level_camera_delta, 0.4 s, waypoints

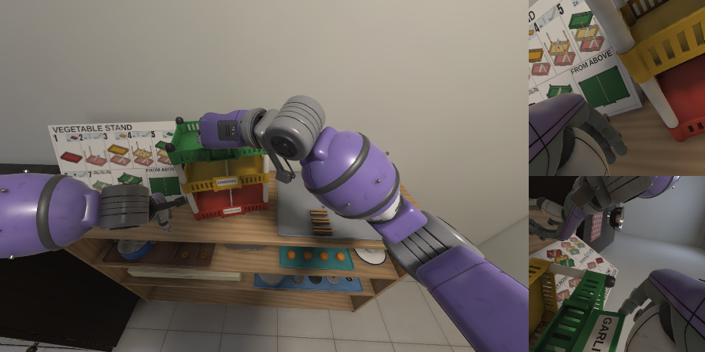R -102 207 375, -23 42 88, -97 -8 -21, 46, tips 15 8 124, 15 95 126, 6 45 63, -11 43 56. L -280 442 295, 0 100 0, 49 0 -87, 26, tips 15 -26 124, 23 -68 125, 6 -67 126, -10 -40 66. Base. Head 11 42. Camera 539, 0 67 74, 100 0 0

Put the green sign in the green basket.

R499505504496500499485t499511500i501489501m500500500r500500500 L500500500500500500499t500500500r500500500 B500500500
